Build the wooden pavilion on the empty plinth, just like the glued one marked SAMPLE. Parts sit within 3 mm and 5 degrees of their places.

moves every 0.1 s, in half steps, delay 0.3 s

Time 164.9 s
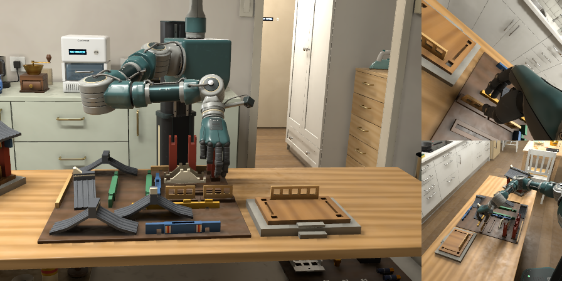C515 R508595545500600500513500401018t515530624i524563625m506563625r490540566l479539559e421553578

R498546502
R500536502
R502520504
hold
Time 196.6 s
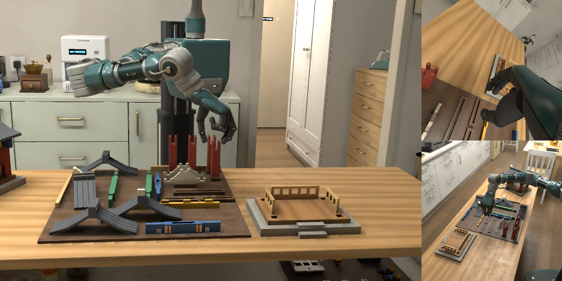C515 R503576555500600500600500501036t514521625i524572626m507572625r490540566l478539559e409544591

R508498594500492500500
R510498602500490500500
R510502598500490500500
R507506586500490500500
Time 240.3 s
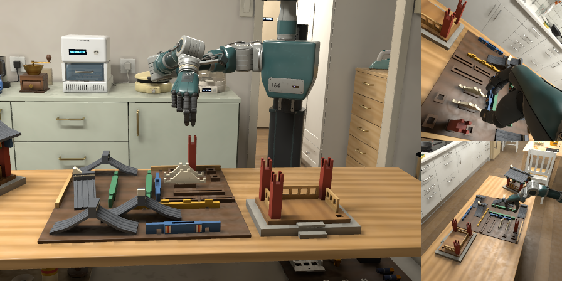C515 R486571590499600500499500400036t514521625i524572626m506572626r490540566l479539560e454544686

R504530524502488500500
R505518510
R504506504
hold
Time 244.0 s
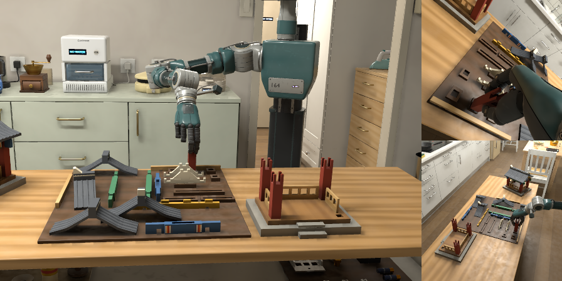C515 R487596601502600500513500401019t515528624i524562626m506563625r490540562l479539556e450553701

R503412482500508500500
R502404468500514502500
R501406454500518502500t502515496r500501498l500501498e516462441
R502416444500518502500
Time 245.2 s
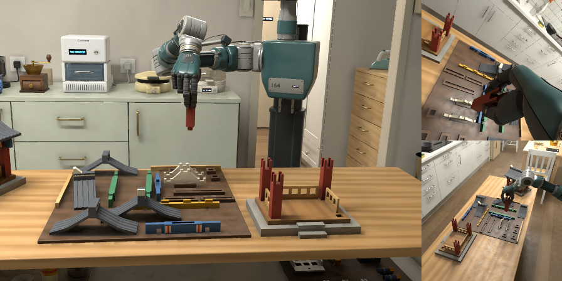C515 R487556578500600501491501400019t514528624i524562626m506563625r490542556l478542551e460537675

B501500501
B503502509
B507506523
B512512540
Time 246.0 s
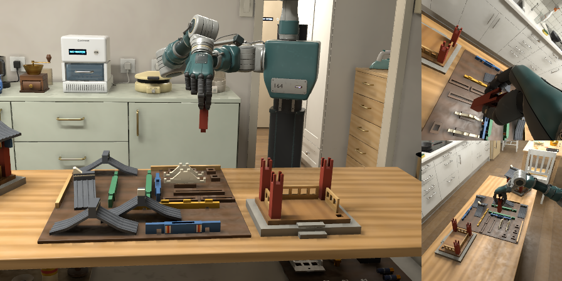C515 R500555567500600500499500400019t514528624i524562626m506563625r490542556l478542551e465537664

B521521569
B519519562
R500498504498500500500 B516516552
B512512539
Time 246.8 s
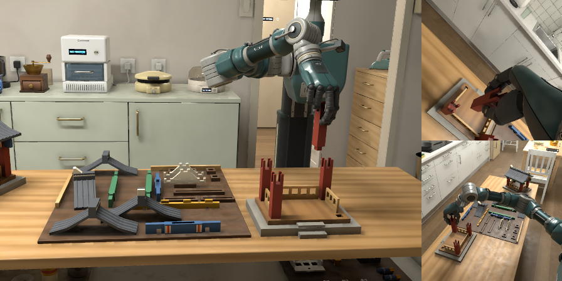C515 R571556532500600500533500406019t514528624i524562626m506563625r490542556l478542551e505537611

hold
hold
hold
hold
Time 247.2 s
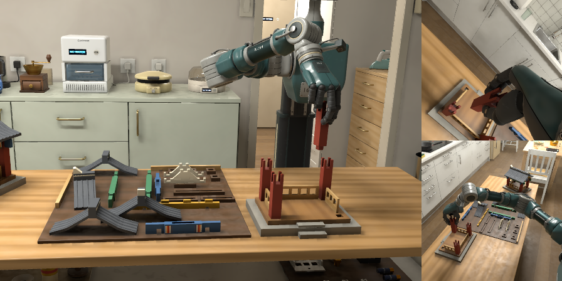C515 R570555533500600500534500406019t514528624i524562626m506563625r490542556l478542551e506537610

hold
R515512477500506500500
R529526450500512500500
R540546433500516502500
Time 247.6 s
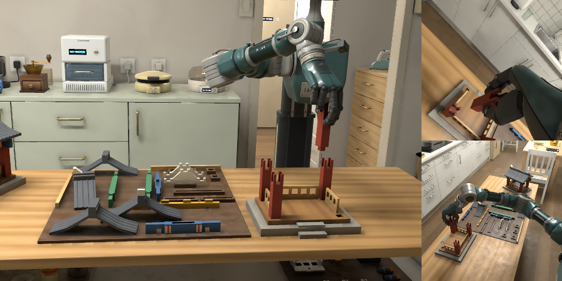C515 R571556532500600500534500406019t514528624i524562626m506563625r490542556l478542551e506537609

R540556429500522502500
R536570436500524500500
R531580446498524500500
R520584467498518500500t503515496m500494498r500501500
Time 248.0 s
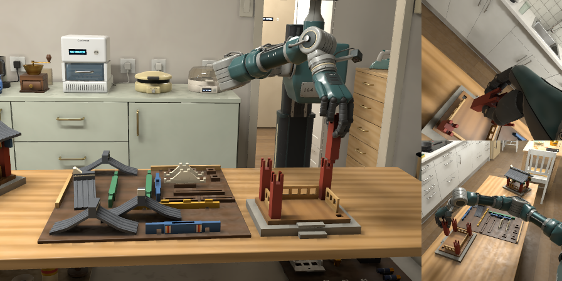C515 R577562521500600501525501403019t514528624i524562626m506563625r490542556l478542551e515538605

R513580483498510500500e526528494
R506568496
R502552502
R500528504
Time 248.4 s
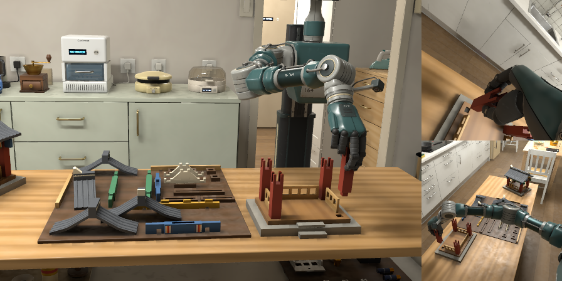C515 R582579511500600501511501401019t515528624i524562626m506563625r490543556l478542551e528544601

hold
R502498502
hold
hold
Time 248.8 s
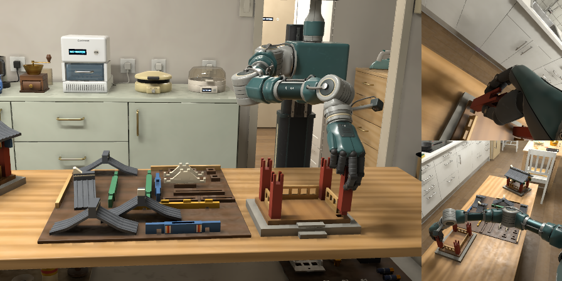C515 R582589510500600501510501400019t515528624i524562626m506563625r490543556l478542551e529548601

R498500506
R495502508
R493504510502498498500
R493504510
R496506506500498498500
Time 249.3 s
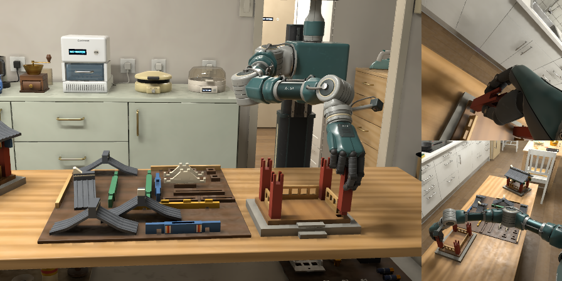C515 R582589511500600500510500400019t515528624i524562626m506563625r490543556l478542551e528548601

R500508504
R502508504
R502508504
R500510502
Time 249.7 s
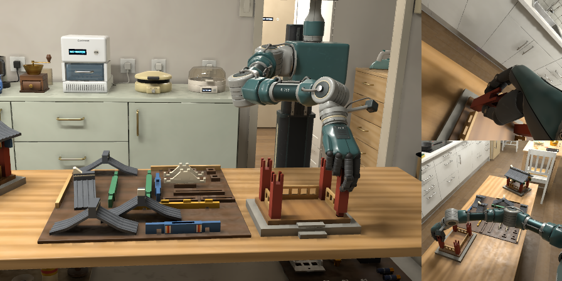C515 R580590512502600501511501401019t515528624i524562626m506563625r490543556l478542551e526549602

R500512502
R502508502
hold
hold
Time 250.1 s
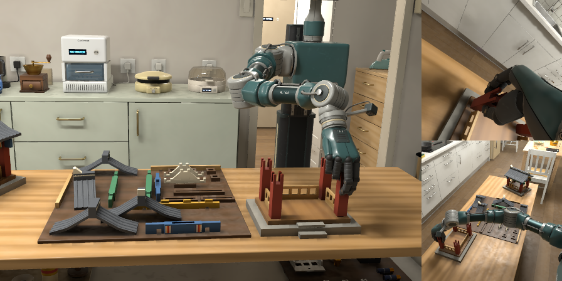C515 R580593512502600501511501401019t515528624i524562626m506563625r490543556l478542551e526551602

Rt501508498i499495499m500497499
Rt501500500i500499500m500499500
Rt500499500i500501500m500501500
R502502504t500499500i500502500m500502500
Rt500499500i500503500m500503500
Rt500498500i500503500m500503500
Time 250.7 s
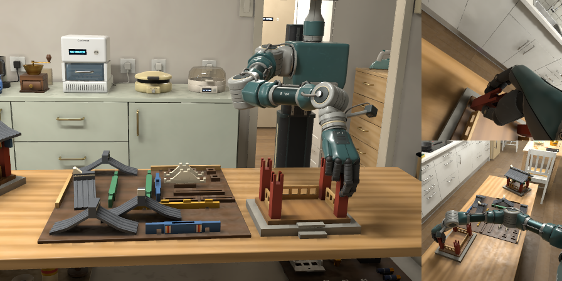C515 R580593512502600501511501401021t515526625i524562626m506563625r490543556l478542551e526551602

Rt500494500i500508500m500507500r500498503l500499503
Rt500495500r500497504
Rt500498500r500498507l501498506
Rl500499503
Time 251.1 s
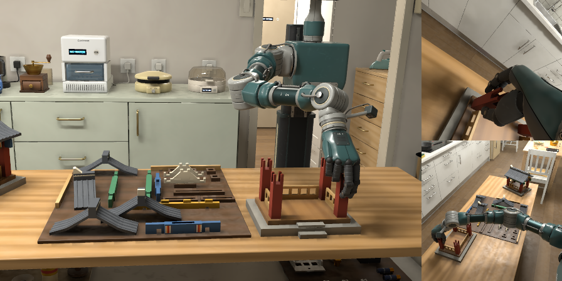C515 R581594512502600501511501401025t515525625i524565626m506566625r490543556l478542551e526551602

Rm500501500r500500504
Rl500500502
R500486502r500500502
R500466502
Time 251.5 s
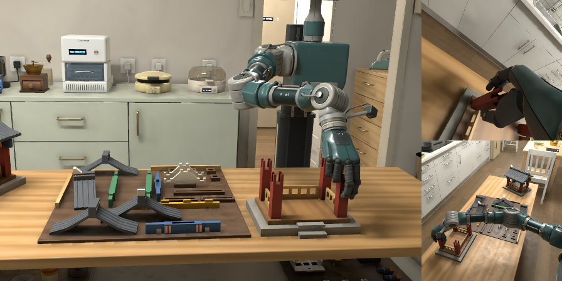C515 R581594512502600501511501401036t515521625i524572626m506572625r490540563l478540556e526551602

R500440502l501500502
R500420504500502500500
R483418509500510500500
R449434519500524502500e466466508
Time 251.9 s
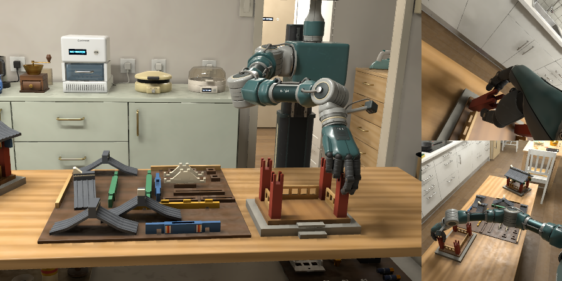C515 R580589512502600501511501401036t515521625i524572626m506572625r490540566l478540558e526550602

R418454529500534502500
R402466534500536502500
R402478536500532502500
R408482534500526502500
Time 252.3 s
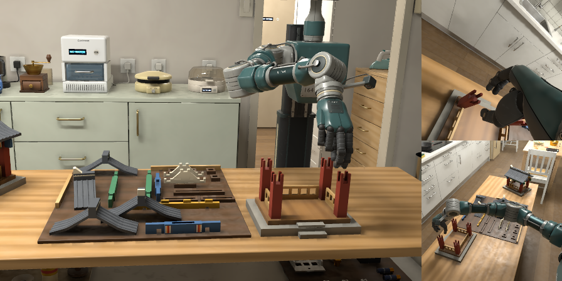C515 R576576513502600501503501400036t515521625i524572626m506572625r490540566l479540559e522543602

R420488531500520502500
R432490526500514502500
R453494519500508502500e469496520
R479496509e487494509
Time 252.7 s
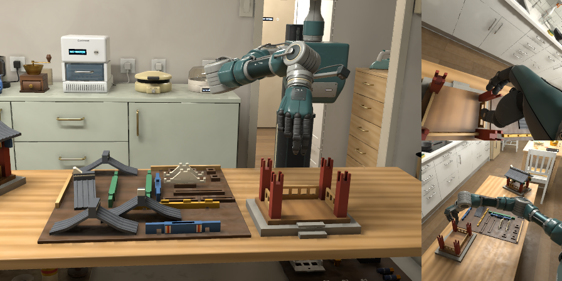C515 R552570521501600500478500403036t515521625i524572626m506572625r490540566l479540559e508541609

hold
hold
hold
hold
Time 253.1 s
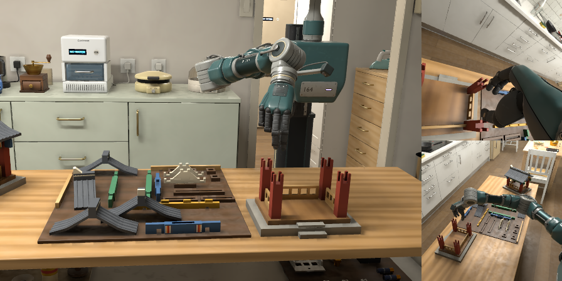C515 R544569524500600500473500404036t515521625i524572626m506572625r490540566l479540559e501541613

hold
R502498504
R502498506
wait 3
R473502512500506500500t500501500i500497500m500499500
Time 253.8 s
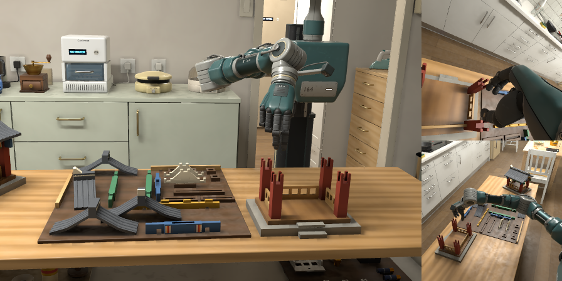C515 R544569524500600500473500404036t515521625i524572626m506572625r490540566l479540559e501541613

R439504522500510500500t500506499i499495499m500497499
R412508532500514500500t500503500i500497500m500497500
R404508534500518500500t500503500i500497500
R400510536500520500500t501507499i500496499m500497499r500500498l500500499
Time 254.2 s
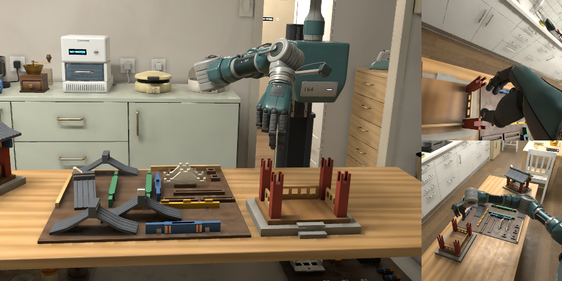C515 R540570525500600500470500405034t515522625i524571626m506572625r490540566l479540559e500541614

R400510536500520500500t499500500i500500499m500499500r500500501l500499500e449496553
R400512536500522502500t500498500i500502500r500500501
R400510536500524502500l500500501
R400512536500526500500
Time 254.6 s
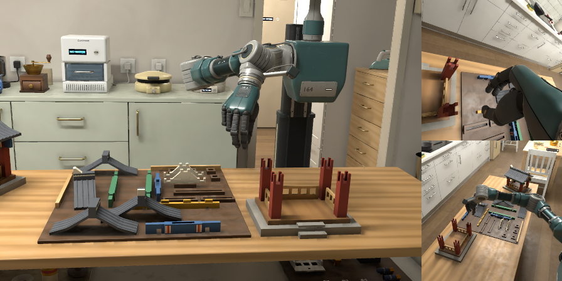C515 R519572532500600500458500409023t516529624i524566625m506568625r490540565l479540559e489542624

R398514536500528500500
R398516535500528500500
R398516535500530502500
R400518536500532502500
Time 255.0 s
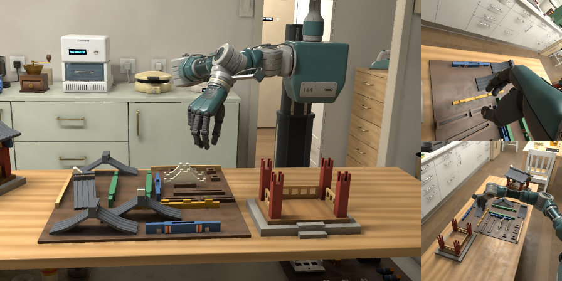C515 R500574538500600500445500417028t515525624i524568625m506569625r490540566l478539560e480542634

R402518536500534502500
R402520536500534500500
R402522534500536500500
R406526534500538502500
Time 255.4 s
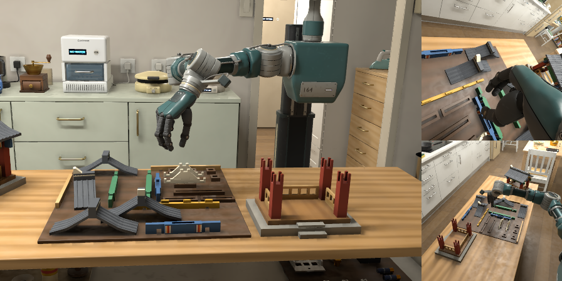C515 R475579546500600500426500433028t515525624i524568625m506569625r490540566l478539560e475542643

R412528532500538502500e497498510
R418532531500536502500
R422532529498536502500
R434540526500534502500
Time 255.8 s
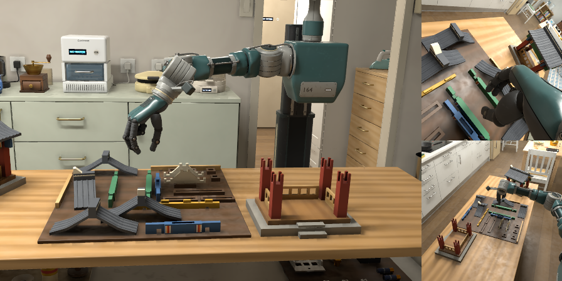C515 R455585553500600501410500455028t515525624i524568625m506569625r490540566l478539560e473542648

R447544521500530500500
R465544514500520500500
R479538509500512502500
R492524506
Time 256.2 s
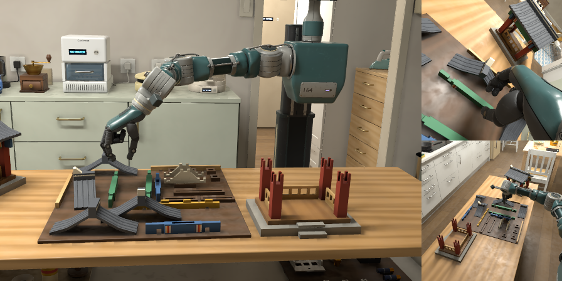C515 R439593558500600500402500479028t515525624i524568625m506569625r490540566l478539560e473542648

hold
hold
hold
hold
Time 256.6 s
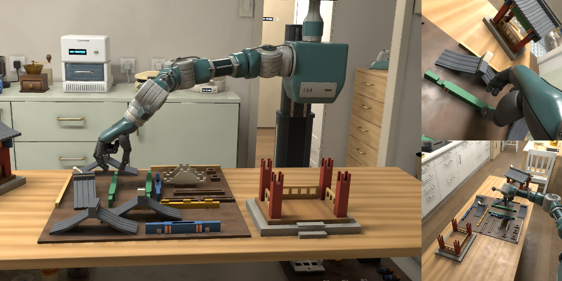C515 R434600559500600501401500487028t515525624i524568625m506569625r490540566l478539560e474545646

hold
R504498502
R504498500
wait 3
R502514500496500498500
